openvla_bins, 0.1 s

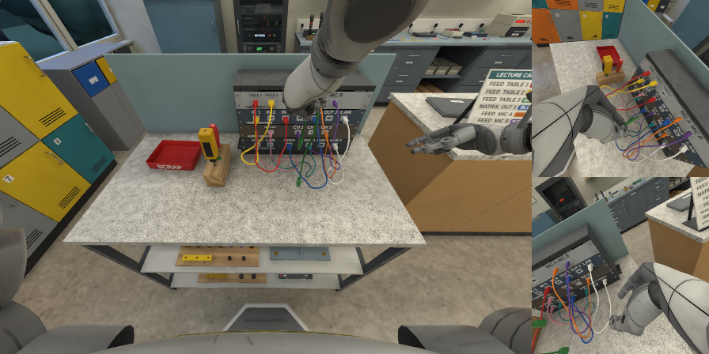R 404 -83 479, -79 24 57, 45 -42 79, 22, tips 14 25 134, 16 79 136, 7 47 80, -11 43 72. L 112 -156 381, 54 5 84, 83 -16 -53, 0, tips 18 -45 135, 20 -56 136, 7 -48 68, -11 -47 60. Base. Head 0 48. Camera 1412, 0 -67 -74

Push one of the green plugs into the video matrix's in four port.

128 128 128 128 128 128 54 128 128 128 128 128 128 128 128 128 128 128 128 126 130 124 127 127 128 0 128 128 128 128 128 128 128 128 128 128 128 128 128 128 128 128 128
